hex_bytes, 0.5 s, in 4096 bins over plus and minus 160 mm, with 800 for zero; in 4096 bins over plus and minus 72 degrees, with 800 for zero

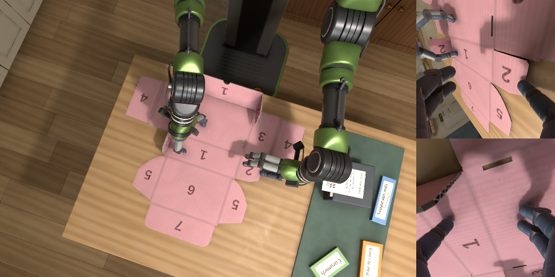R -52 913 185, 16 99 -6, 51 -2 86, 87, tips 0 -53 145, 12 52 146, -12 51 146. L 140 874 86, -77 62 16, 55 77 -31, 83, tips 0 53 146, 12 -48 147, -12 -48 147. Base. Camera 933, 0 98 19, 100 0 0

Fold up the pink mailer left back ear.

7FC7FF8018008008006E280080C8098007F38038008008007D66D977F86E8027FE76E8007E0800800800800800800800800800800
